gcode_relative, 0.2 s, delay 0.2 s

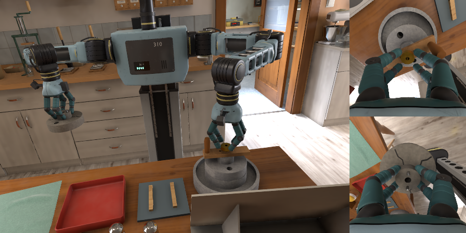R 309 -337 964, 0 0 -100, -98 18 0, 26, tips 19 -21 130, 19 22 131, -19 25 131, -19 -24 131. L 500 243 914, 0 0 -100, -41 -91 0, 22, tips 18 19 131, 19 -19 131, -19 -19 131, -19 20 131. Base. Camera 1075 114 1288, -90 -3 -43, 0 100 -7

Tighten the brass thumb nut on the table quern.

T1 G91 G1 X0.0 Y0.0 Z0.0 A0.0 B0.0 C0.0 S11.2
T2 G91 G1 X0.3 Y0.7 Z-0.1 A0.3 B0.3 C24.2 S22.3
